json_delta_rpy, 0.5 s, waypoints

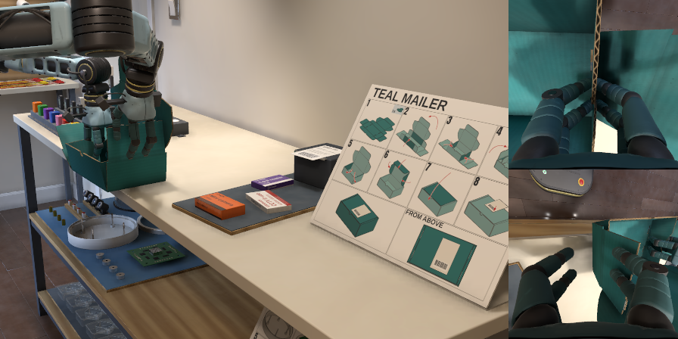R 430 -54 942, -5 40 -91, -11 91 40, 52, tips 18 -34 131, 19 34 131, -19 34 131, -19 -34 131. L 432 227 849, 1 0 -100, -14 99 0, 0, tips 18 6 131, 19 -7 130, -19 -5 129, -19 8 130. Base. Camera 19 -1390 1275, 46 85 -28, 88 -48 -1

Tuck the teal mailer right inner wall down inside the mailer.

{"right": {"position": {"x": 1.1, "y": 0.7, "z": -0.6}, "rotation": {"roll": 0.0, "pitch": 0.1, "yaw": 0.0}, "grip": 0.47, "thumb": {"thumb_x": 0.0, "thumb_y": -0.4, "thumb_z": 0.0}, "index": {"index_x": 0.0, "index_y": 0.4, "index_z": 0.0}, "middle": {"middle_x": 0.0, "middle_y": 0.2, "middle_z": 0.0}, "ring": {"ring_x": 0.0, "ring_y": -0.3, "ring_z": 0.1}}, "left": {"position": {"x": 3.0, "y": -1.8, "z": -19.9}, "rotation": {"roll": -0.1, "pitch": 0.5, "yaw": 0.0}, "thumb": {"thumb_x": 0.4, "thumb_y": -11.7, "thumb_z": -5.7}, "index": {"index_x": 0.0, "index_y": 18.2, "index_z": -9.7}, "middle": {"middle_x": 0.0, "middle_y": 16.8, "middle_z": -8.3}, "ring": {"ring_x": 0.0, "ring_y": -18.4, "ring_z": -9.1}}}
